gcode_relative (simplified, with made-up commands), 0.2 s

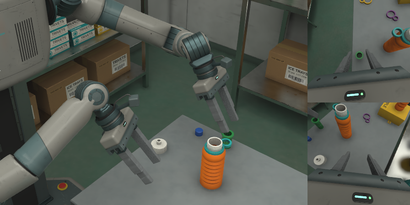R 625 57 98, 51 27 -82, 46 -89 0, 70. L 664 365 95, 49 9 -87, 17 -99 0, 56. Camera 1194 -548 908, -55 60 -58, 74 68 0

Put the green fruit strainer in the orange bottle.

T2 G91 G1 X1.8 Y0.5 Z-17.5 A0.0 B0.0 C0.0 S56.8
